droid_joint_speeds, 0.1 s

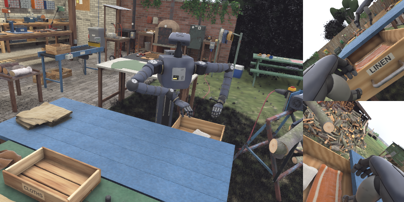R joints 73 44 -105 133 4 -55 80, 431 -22 884, 29 22 -93, 73 58 37, 56, tips 15 11 125, 21 82 126, 4 83 125, -12 83 122, -27 85 109. L joints 77 99 -143 117 42 35 3, 291 312 794, 39 -37 -84, -61 59 -54, 30, tips 15 -25 125, 21 -69 125, 4 -70 126, -12 -70 121, -28 -72 109. Torso joints 671. Base. Camera 1848 -765 1621, -88 28 -38, 26 96 9

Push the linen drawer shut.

[-0.11, 0.27, 0.06, 0.01, -0.26, 0.05, 0.13, 0.42, 0.000, 0.000, 0.000, 0.000, 0.000, 0.000, 0.000, 0.000, 0.000, 0.000, 0.000, 0.000, 0.000, 0.000, 0.000, -0.47, -0.60, -0.37, 0.10, 1.29, 0.75, -1.43, 0.69, 0.000, 0.000, 0.000, 0.000, 0.000, 0.000, 0.000, 0.000, 0.000, 0.000, 0.000, 0.000, 0.000, 0.000, 0.000, 0.006, 0.000, 0.000, 0.00]
